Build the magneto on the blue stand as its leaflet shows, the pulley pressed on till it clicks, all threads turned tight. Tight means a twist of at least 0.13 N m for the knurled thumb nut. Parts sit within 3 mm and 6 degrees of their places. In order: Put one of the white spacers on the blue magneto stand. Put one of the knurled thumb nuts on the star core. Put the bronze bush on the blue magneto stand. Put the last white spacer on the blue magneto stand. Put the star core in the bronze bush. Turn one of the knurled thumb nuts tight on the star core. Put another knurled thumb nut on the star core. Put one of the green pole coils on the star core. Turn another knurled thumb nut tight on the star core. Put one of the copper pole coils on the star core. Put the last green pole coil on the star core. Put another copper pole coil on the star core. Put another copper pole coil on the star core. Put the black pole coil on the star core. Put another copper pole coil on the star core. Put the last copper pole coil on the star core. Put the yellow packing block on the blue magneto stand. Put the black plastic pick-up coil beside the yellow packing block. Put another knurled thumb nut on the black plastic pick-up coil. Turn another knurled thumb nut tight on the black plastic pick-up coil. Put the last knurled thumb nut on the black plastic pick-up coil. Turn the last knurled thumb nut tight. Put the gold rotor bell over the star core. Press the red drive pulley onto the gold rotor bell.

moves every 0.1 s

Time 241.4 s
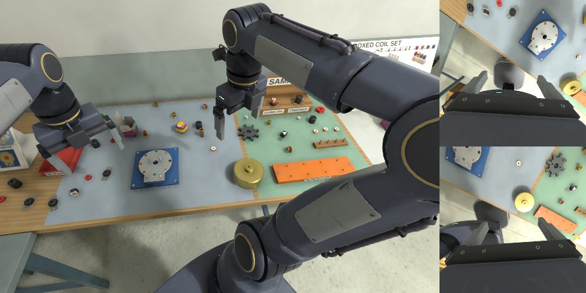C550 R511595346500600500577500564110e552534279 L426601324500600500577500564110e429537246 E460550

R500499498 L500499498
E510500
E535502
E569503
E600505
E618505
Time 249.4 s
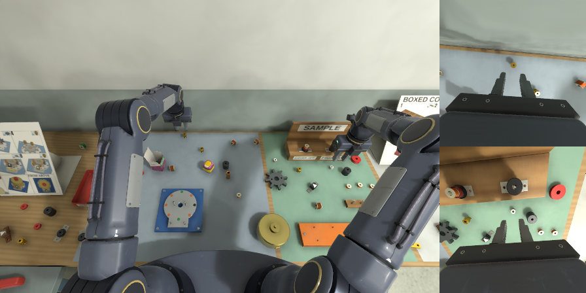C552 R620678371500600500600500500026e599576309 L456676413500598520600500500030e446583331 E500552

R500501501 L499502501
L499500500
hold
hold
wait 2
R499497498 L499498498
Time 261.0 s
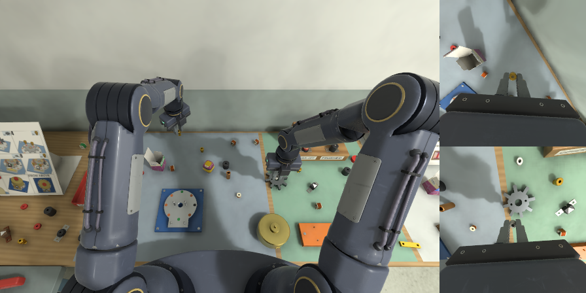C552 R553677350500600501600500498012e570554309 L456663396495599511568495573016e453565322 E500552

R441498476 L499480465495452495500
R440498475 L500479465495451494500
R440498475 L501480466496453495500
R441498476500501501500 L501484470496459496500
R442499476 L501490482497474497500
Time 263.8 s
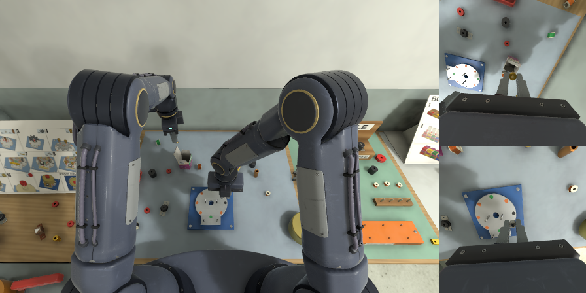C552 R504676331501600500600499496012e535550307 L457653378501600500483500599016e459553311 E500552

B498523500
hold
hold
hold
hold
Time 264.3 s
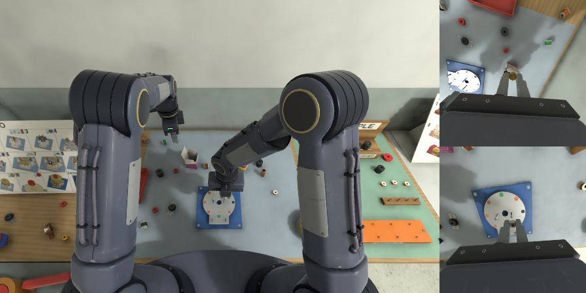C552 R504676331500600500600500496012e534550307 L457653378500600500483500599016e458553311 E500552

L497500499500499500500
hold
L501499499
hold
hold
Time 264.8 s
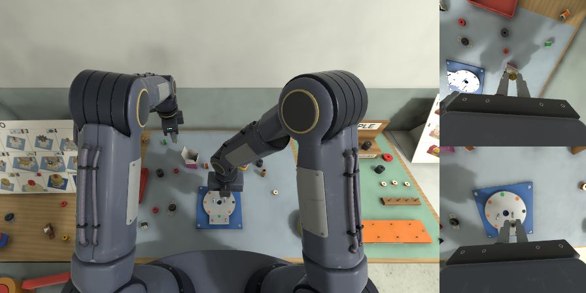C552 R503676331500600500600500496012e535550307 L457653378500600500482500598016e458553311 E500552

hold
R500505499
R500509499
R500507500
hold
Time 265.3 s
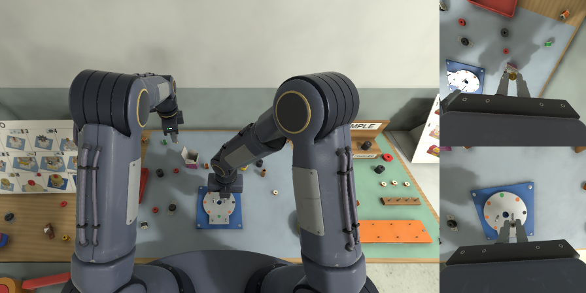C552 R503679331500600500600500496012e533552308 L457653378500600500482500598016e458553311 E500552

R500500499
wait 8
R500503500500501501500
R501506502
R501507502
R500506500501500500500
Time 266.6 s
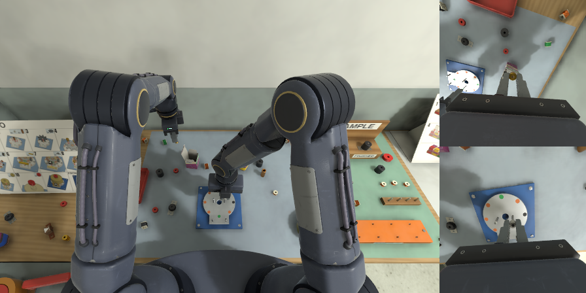C552 R503681332499600500600501495012e533553310 L457653378500600500482500598016e458553311 E500552

R500505499
R500504499
hold
hold
hold
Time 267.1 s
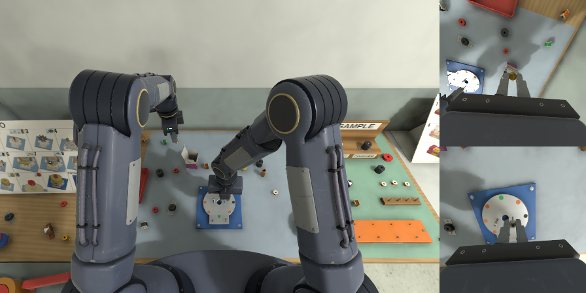C552 R503683332500600500600500495012e531554310 L457653378500600500482500598016e458553311 E500552

R500507499
R500514499
R501516499
R500514499
R500511499
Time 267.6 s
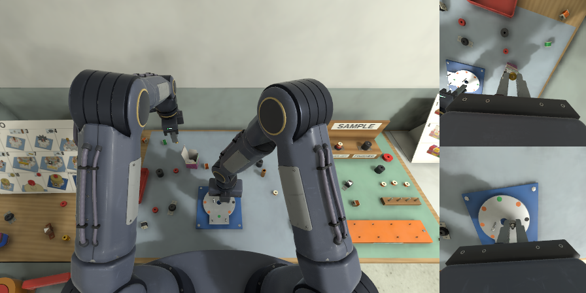C552 R503689332500600500600500495012e528558313 L457653378500600500482500598016e458553311 E500552

R500507499
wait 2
R500500499
R500500499500500500510
R500499499500500500506
hold
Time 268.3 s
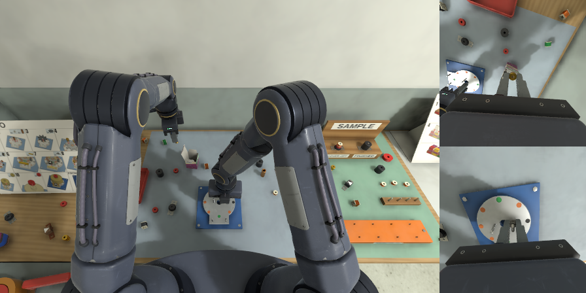C552 R503691332500600500600500495012e527559314 L457653378500600500482500598016e458553311 E500552

hold
hold
hold
R501497499
R501487499
R502474500500500500513
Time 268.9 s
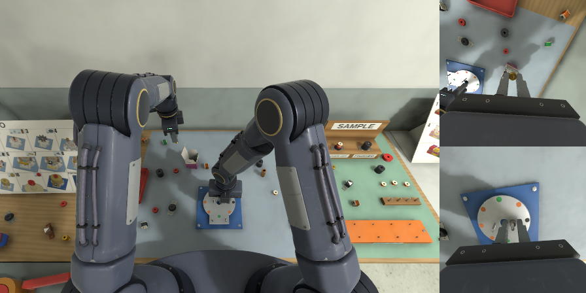C552 R503689332500600500600500495018e528558313 L457653378500600500482500598016e458553311 E500552

R509465506
R519464514
R534475525500499500500
R545489533500498500500
R550495538
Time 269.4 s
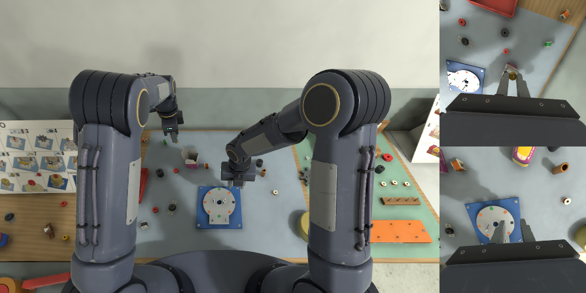C552 R516675342499600501600501497031e546551309 L457653378500600500482500598016e458553311 E500552

R551496538500499500500
R552495538500498500500
R549496536
R536501527500499499500
R523506517
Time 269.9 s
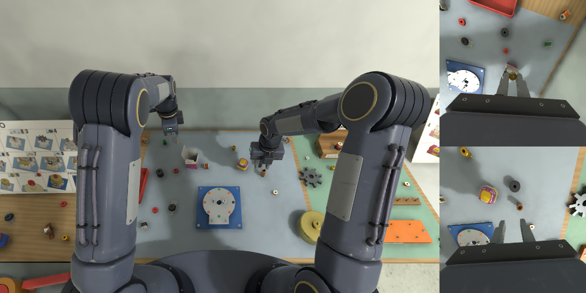C552 R540674360499600500600501499031e562556313 L456653378500600500482500598016e458553311 E500552

R512506509
R507503505
R503501502
R502500501
hold
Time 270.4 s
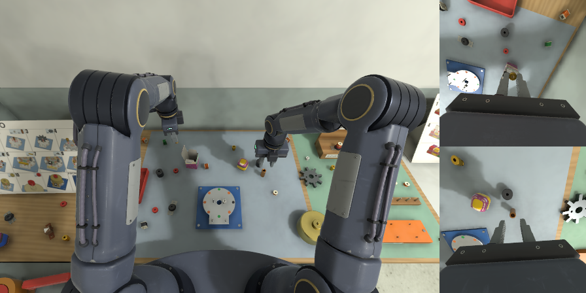C552 R544676363500600500600500499031e564558315 L456653378500600500482500598016e458553311 E500552

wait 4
R499499498
hold
hold
hold
R499514500
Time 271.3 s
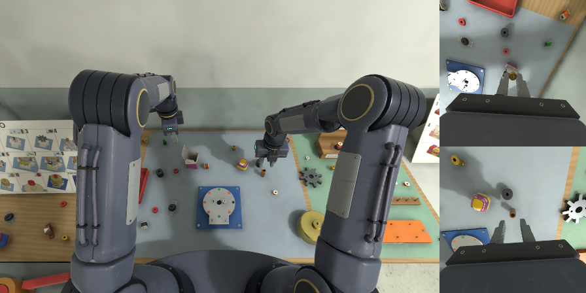C552 R544676363500600500600500499031e564558315 L457653378500600500482500598016e458553311 E500552

R499528500500499500500
R499530499
R499522499
R499518499
R500516499
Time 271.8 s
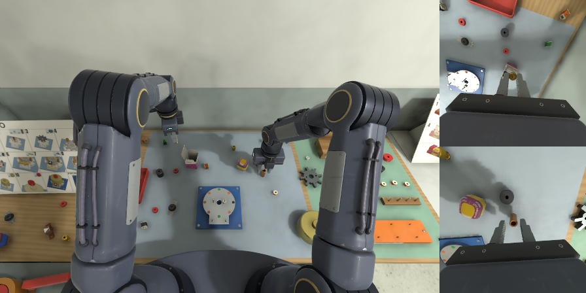C552 R544689363500600500600500500031e562566321 L456653378500600500482500598016e458553311 E500552

R500510499
R500503500
hold
R500499499500500500477
hold
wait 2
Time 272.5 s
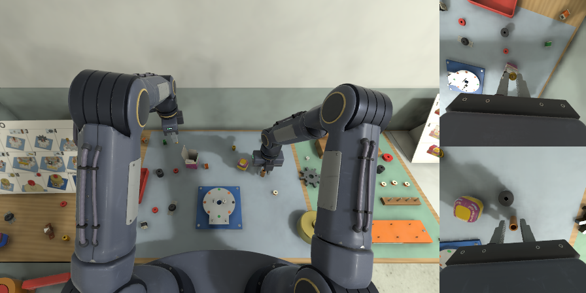C552 R544691363500600500600500500031e562568322 L457653378500600500482500598016e458553311 E500552

hold
hold
hold
hold
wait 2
R500486499
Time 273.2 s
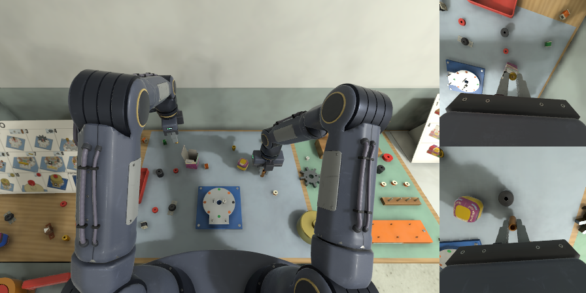C552 R544691363500600500600500500016e562568322 L457653378500600500482500598016e458553311 E500552

R500471499e507484487
R499458499e508477481
R495455495500498500500e506475479
R480465485500486500500
R464478475500473500500
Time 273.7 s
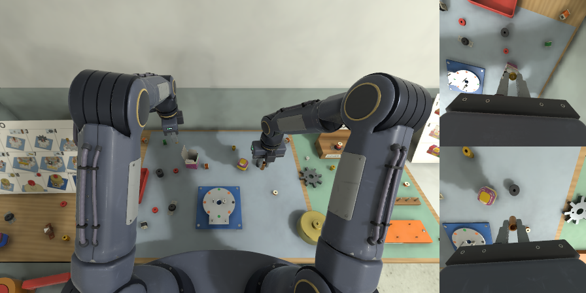C552 R539673360500600500599500513016e564557313 L456653378500600500482500598016e458553311 E500552

R453491467500465500500
R450497465500464500500
R449500464500463500500
R449501464500463500500
R450501464500463500500
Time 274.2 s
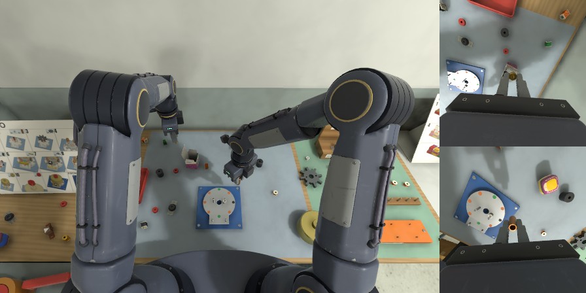C552 R516671344500600500575500566016e554553311 L457653378500600500482500598016e458553311 E500552

R451501464500464500500
R461505471500471500500
R473509480500480500500
R486507489500489500500
hold
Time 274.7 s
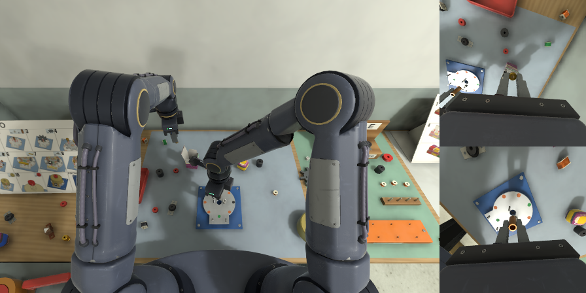C552 R498675331500600500538499593016e543554313 L457653378500600500482500598016e458553311 E500552

R500499499
hold
hold
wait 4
R500507499505500498500
R500515498509500496500
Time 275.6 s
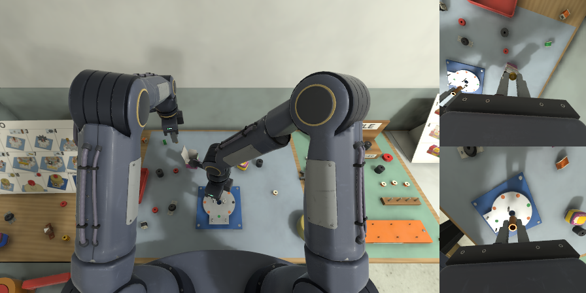C552 R498677331502600505538495592016e541554312 L456653378500600500482500598016e458553311 E500552

R500518497511500495500
R500517498512500496500
R500517497513500496500e450502482
R500515497511500496500e450505480
R500511498507500497500e464506485
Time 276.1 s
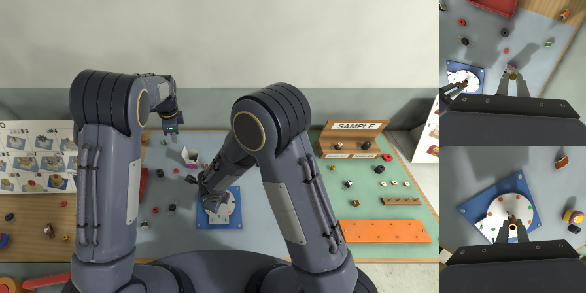C552 R498686331510597524537474589016e517555305 L457653378500600500482500598016e458553311 E500552

R500506499
R500502497
R499501495499500500500
R500501496493500503500
R500501499486500506500
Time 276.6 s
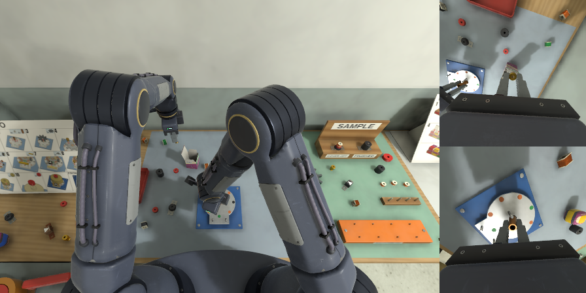C552 R498687330509598520537478590016e516556305 L457653378500600500482500598016e458553311 E500552

R501501501481500508500
R501501501482500508500
R501501501489500506500
R500502500496500503500
R500501500
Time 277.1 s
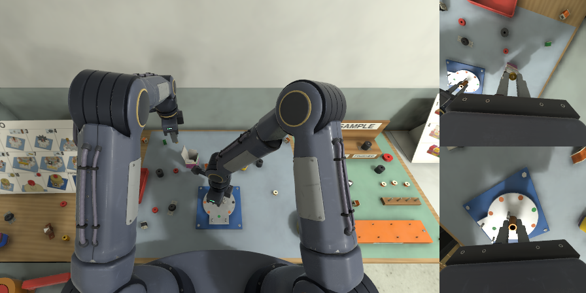C552 R498688331500600500538500592016e538562319 L457653378500600500482500598016e458553311 E500552

hold
hold
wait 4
R501499500
hold
hold
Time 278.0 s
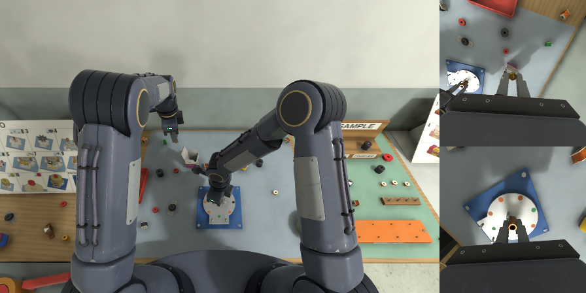C552 R498688332499600500538500592016e539563319 L457653378500600500482500598016e458553311 E500552

R500502499
R500505499
R500505499
R501503499
hold
hold
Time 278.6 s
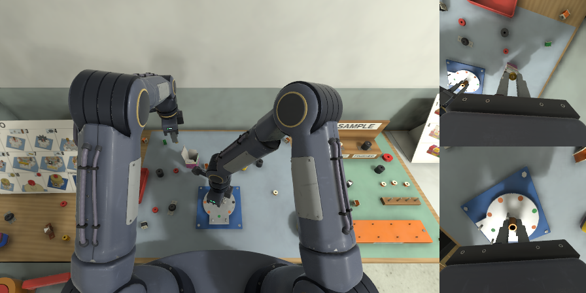C552 R498689332500600500538500592016e538564320 L457653378500600500482500598016e458553311 E500552

hold
R501500500500500500510
R501500500500500500506
hold
hold
hold
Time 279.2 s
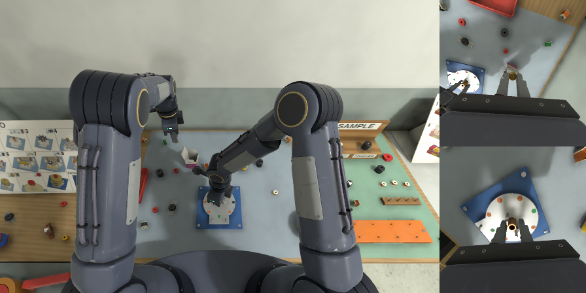C552 R498689332500600500538500592023e538564320 L457653378500600500482500598016e458553311 E500552

R500499498
R500497498
R500485499
R503473501500500500504
R515468507
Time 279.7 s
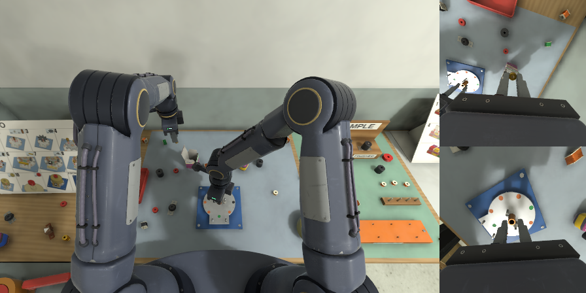C552 R499684332500600500538500592022e541560318 L457653378500600500482500598016e458553311 E500552

R529472514500501500500
R544483523500502500500
R553494527500502500500
R559499530500502500500
R560500531500502500500
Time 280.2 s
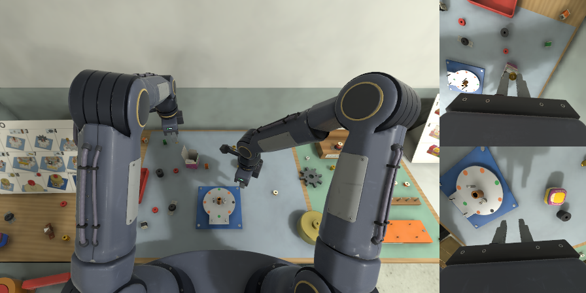C552 R524676346499600500541500591026e562557314 L457653378500600500482500598016e458553311 E500552

R559500531500503499500
R558499530
R558499530500502500500
R559500531500502500500
R557500530500503500500e529517499
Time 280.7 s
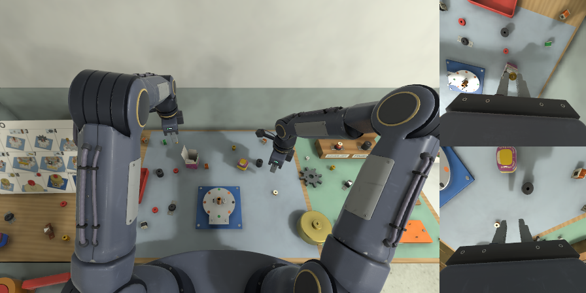C552 R555676362499600499545501589026e580562312 L456653378500600500482500598016e458553311 E500552

R558499530e527519500
R558499530501502499500e524520501
R558499531501502499500
R558499531501503499500
R555500529
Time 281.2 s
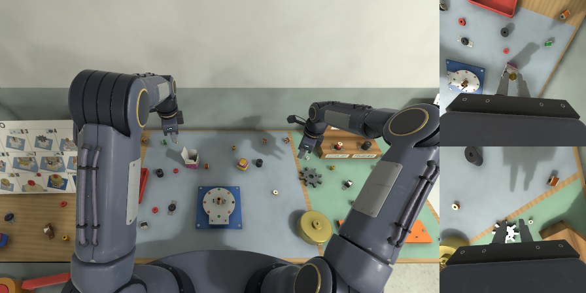C552 R582676377500600500548501588026e592573313 L456653378500600500482500598016e458553311 E500552

R543504522500502500500
R528507514
R514506507
R507503504501500499500
R503501502
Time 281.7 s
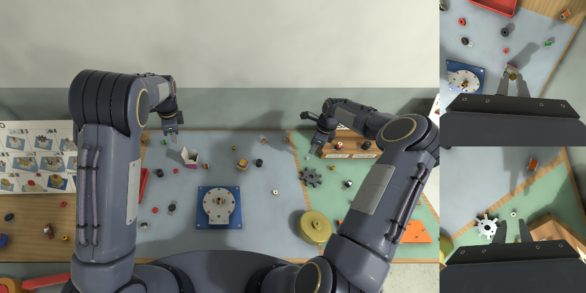C552 R597679384499600500550501587026e595582316 L456653378500600500482500598016e458553311 E500552

R502500501
hold
hold
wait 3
R498498498
hold
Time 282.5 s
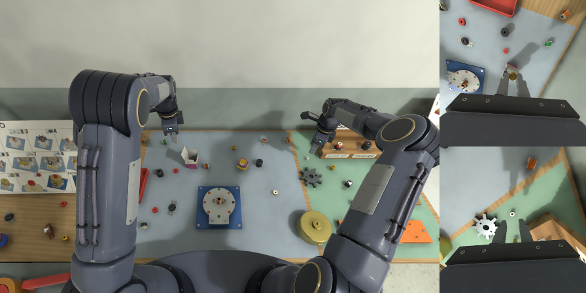C552 R597679385500600500550500587026e595582316 L456653378500600500482500598016e458553311 E500552

hold
hold
R499514499
R498528499
R498533498
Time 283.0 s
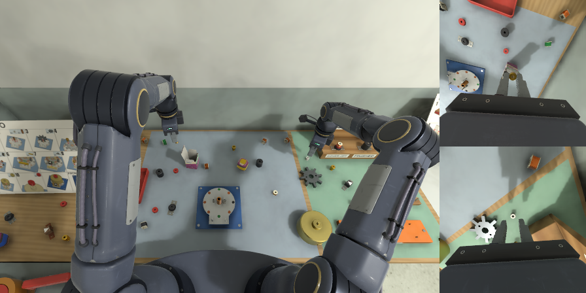C552 R597685384500600500550500587026e595586317 L456653378500600500482500598016e458553311 E500552

R499526499
R499521498
R499517498
R500510499
hold
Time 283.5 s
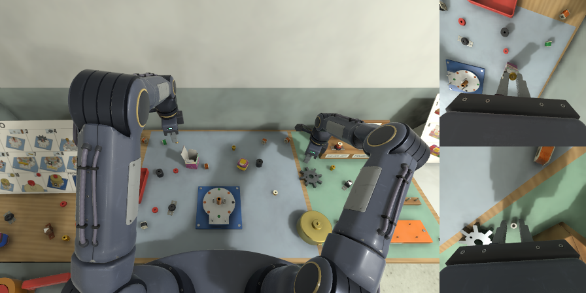C552 R597696384500600500550500587026e595592320 L456653378500600500482500598016e458553311 E500552

hold
R499498499500501500482
hold
hold
hold
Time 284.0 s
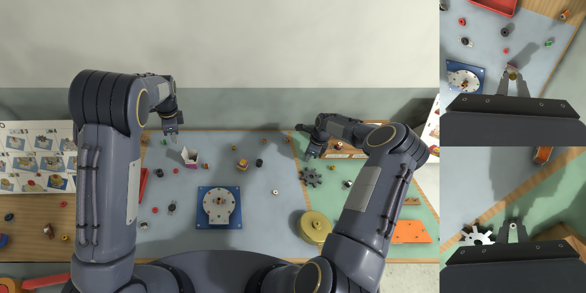C552 R597696384500600500551500586012e595592320 L456653378500600500482500598016e458553311 E500552

hold
hold
R499499499
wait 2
R499485499
R498470498
R494457497501499500500
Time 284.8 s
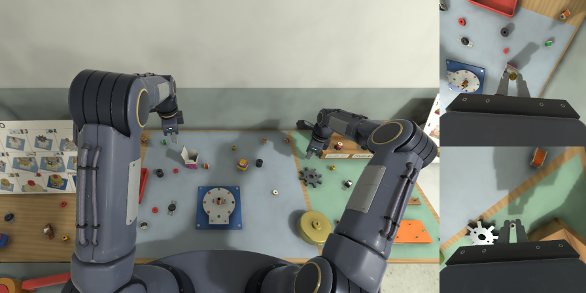C552 R596689384500600500551500586012e595588318 L456653378500600500482500598016e458553311 E500552

R486456492500498500500
R469469484500496500500
R452487475499494500500
R443497471499492500500e486477495
R443498471500492500500e485481497
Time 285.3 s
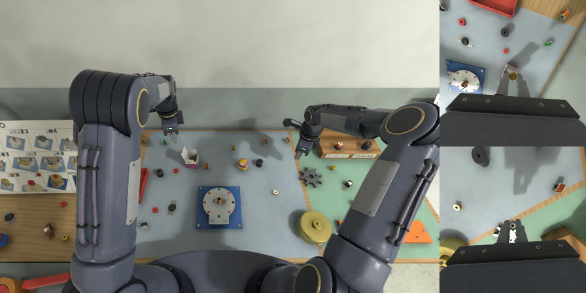C552 R576678374500600500542500591012e590572313 L456653378500600500482500598016e458553311 E500552

R441498470500492500500e482482499
R442498470500492500500e479484501
R443498470500493500500e478487503
R443498470500493500500e476489504
R443499471500492500500e473491506
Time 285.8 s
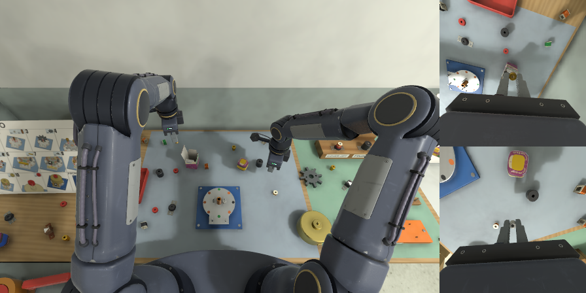C552 R549678360500600501530499595012e579563313 L456653378500600500482500598016e458553311 E500552

R443499471499492500500
R442499470499492501500
R444498471500493501500
R443498470500493500500
R442498470500492500500
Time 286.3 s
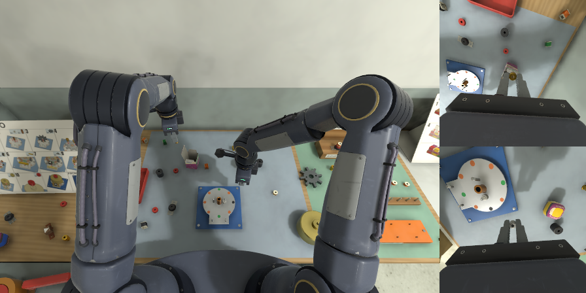C552 R516677344500600500516500599012e562560316 L457653378500600500482500598016e458553311 E500552

R442499470500492500500
R444499471500493501500
R455504476500494500500
R468507483500495500500
R482506490
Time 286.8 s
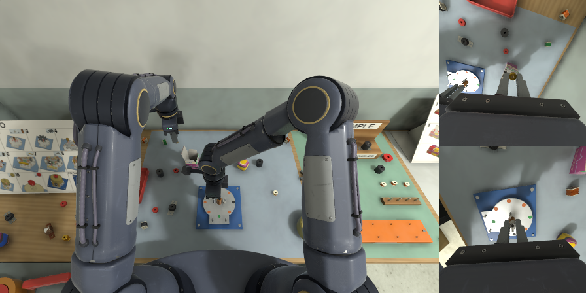C552 R493679332501600500504500600012e543560318 L457653378500600500482500598016e458553311 E500552

hold
hold
hold
hold
hold
hold
R501500499
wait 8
R500504499
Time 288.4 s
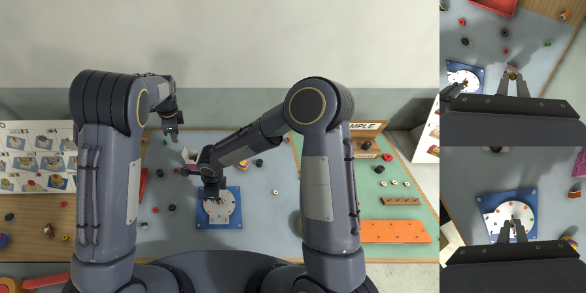C552 R493680332500600500504500600012e541561318 L457653378500600500482500598016e458553311 E500552

R500509499
R500510499
R501507499500500501500
hold
hold
